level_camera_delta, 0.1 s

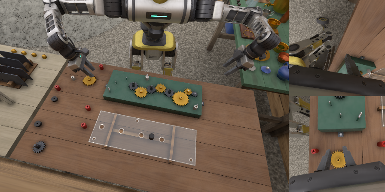R -256 627 517, 42 91 0, 0 0 -100, 34. L 445 609 533, -37 93 5, -13 0 -99, 48. Base. Camera 1559, 2 86 51, 100 -2 0

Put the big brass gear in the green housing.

R467520509500504501500 L500500500500500500500 B500500500
